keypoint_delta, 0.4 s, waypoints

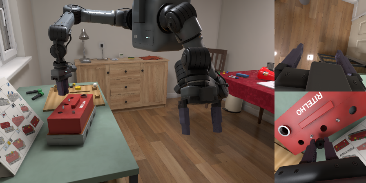R -372 328 1003, 0 100 0, -35 0 -94, 25. L 187 284 533, 5 90 -44, -95 -9 -29, 94. Base. Camera 511, 0 31 95, 100 -1 0

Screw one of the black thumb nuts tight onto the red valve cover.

R519503430487500497507499504 L500500500499500500499500500 B500500500
